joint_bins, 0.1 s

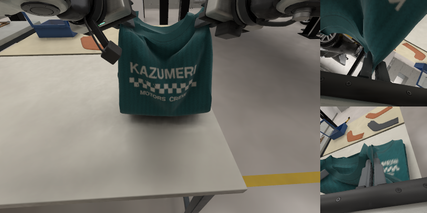R joints 127 49 -107 123 -123 52 91, 510 -101 1097, 84 33 -43, 22 -93 -29, 5. L joints 116 44 -94 123 54 -65 -83, 506 79 1096, 86 -27 -44, 13 93 -34, 8. Torso joints 316. Base. Head 0 44. Camera 122 0 1193, 72 0 -70, 0 -100 0

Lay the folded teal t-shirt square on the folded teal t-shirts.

126 124 123 118 131 121 123 0 124 126 126 119 129 134 124 15 128 128 128 128 128 128
